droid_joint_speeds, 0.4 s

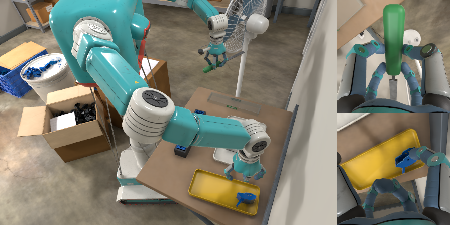R joints 59 71 -85 75 -87 59 -72, 472 -500 101, 2 -2 -100, -2 -100 2, 71, tips 0 -102 103, 40 0 124, 0 -17 79, -39 0 123. L joints 62 30 -70 89 -112 84 -126, 448 99 124, 0 -1 -100, -96 26 -1, 33, tips 0 22 122, 24 0 122, 0 -24 122, -23 0 122. Torso joints 613. Base. Camera 308 -868 813, -9 69 -72, 99 3 -10

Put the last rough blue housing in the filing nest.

[-0.02, -0.16, 0.01, -0.44, 0.04, 0.04, -0.37, 0.44, 0.000, 0.000, 0.000, 0.000, 0.000, 0.000, 0.000, 0.000, 0.000, 0.000, 0.000, 0.000, 0.00, 0.00, 0.00, 0.00, 0.00, 0.00, 0.00, 0.86, 0.000, 0.000, 0.000, 0.000, 0.000, -0.002, 0.000, 0.003, 0.000, 0.000, 0.000, 0.000, 0.000, 0.000, 0.000, 0.000]
